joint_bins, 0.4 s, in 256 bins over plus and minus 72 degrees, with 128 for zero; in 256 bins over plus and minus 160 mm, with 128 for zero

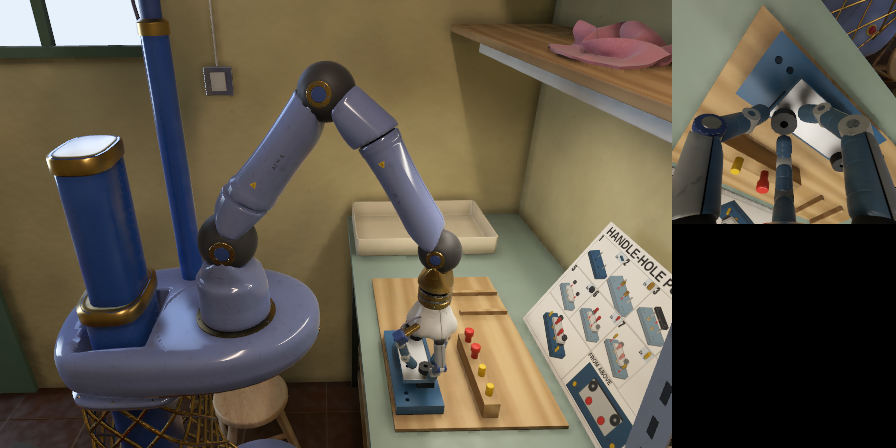R joints 4 28 -15 120 11 34 -126, 434 -113 77, -1 -1 -100, -17 99 -1, 35, tips 0 -26 147, 22 13 147, -22 13 147. Torso joints 520. Base. Camera 229 -823 744, 4 89 -45, 100 -5 -1

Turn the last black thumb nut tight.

147 127 151 128 109 127 67 40 128 133 128 123 125 127 133 125 127 128 128 128 128
